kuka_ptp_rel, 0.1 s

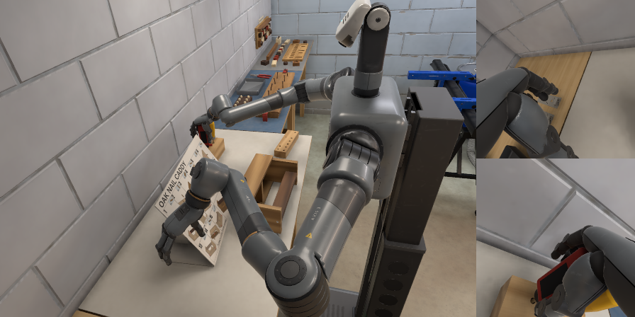R joints 38 58 -48 90 29 -57 64, 696 -327 160, 12 -2 -99, 96 -27 12, 68, tips 17 4 124, 27 88 125, 6 90 125, -16 88 121. L joints 20 79 -34 136 38 -98 106, 483 320 230, 0 0 -100, -65 -76 0, 96, tips 16 10 123, 29 -102 125, 6 -104 124, -18 -104 121. Torso joints 774. Base. Camera 122 817 892, 28 -78 -57, -96 -28 -8

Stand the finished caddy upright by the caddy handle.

R: GRIP(66.2)
L: GRIP(95.9)
